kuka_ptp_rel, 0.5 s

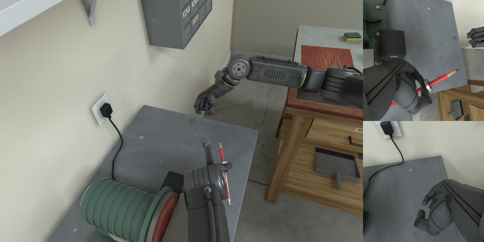R joints 11 62 -3 87 81 -63 46, 523 -429 121, 10 71 -70, 81 -47 -36, 5, tips 14 27 90, 15 52 91, 5 37 62, -8 34 55, -18 33 50. L joints 88 3 -103 82 106 -41 94, 432 -213 160, -59 -67 -45, -69 13 72, 0, tips 14 -30 90, 16 -45 92, 5 -38 54, -9 -35 49, -18 -35 44. Torso joints 807. Camera 431 153 719, 19 -66 -72, -98 -20 -8

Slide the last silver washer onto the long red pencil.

R: PTP_REL {A1 6.44, A2 -5.77, A3 -6.98, A4 -12.96, A5 -15.53, A6 12.05, A7 -8.81}
R: GRIP(19.7)
R: SET_thumb({thumb_x -1.2, thumb_y -3.2, thumb_z -0.1})
R: SET_index({index_x -0.2, index_y 3.2, index_z 0.1})
L: PTP_REL {A1 0.02, A2 0.04, A3 -0.01, A4 0.09, A5 -0.03, A6 0.03, A7 0.05}
L: GRIP(0.6)
